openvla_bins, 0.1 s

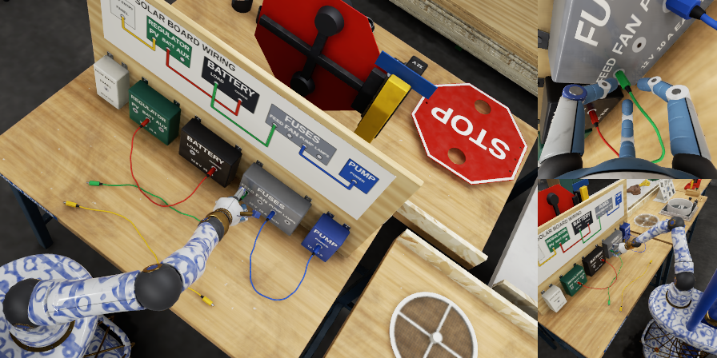R -95 66 1610, 25 -29 92, -44 82 37, 33, tips 0 -25 147, 21 13 147, -21 13 147. Base. Camera 1523, 21 -46 -86

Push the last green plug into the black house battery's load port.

127 128 127 128 128 128 62 128 128 128 128 128 128 128 128 128 128 128 128
